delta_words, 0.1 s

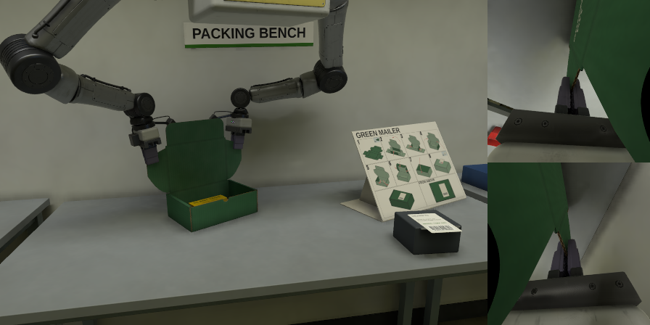R -32 243 1272, -11 99 -9, -59 1 80, 2. L -299 242 1075, 12 99 7, 59 -1 -80, 2. Base. Camera 1245, -1 24 97, 100 3 0

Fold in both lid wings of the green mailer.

R right 1 near 2 cw 3 close 2 L right 2 near 1 ccw 2 close 2 B500500500
